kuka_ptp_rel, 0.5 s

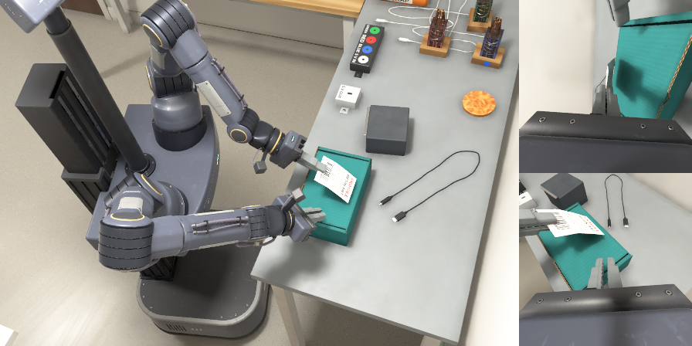R joints 43 30 42 123 -19 1 141, 489 -150 958, 56 49 -67, 66 -75 0, 6. L joints -63 45 -31 124 34 -33 78, 487 -33 986, 84 -21 -50, -49 12 -87, 0. Torso joints 524. Base. Camera 600 -796 2178, -19 52 -83, 98 13 -14

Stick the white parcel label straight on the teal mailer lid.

R: GRIP(8.2)
L: PTP_REL {A1 3.63, A2 5.97, A3 4.52, A4 2.91, A5 -3.73, A6 -11.90, A7 6.56}
L: GRIP(0.5)
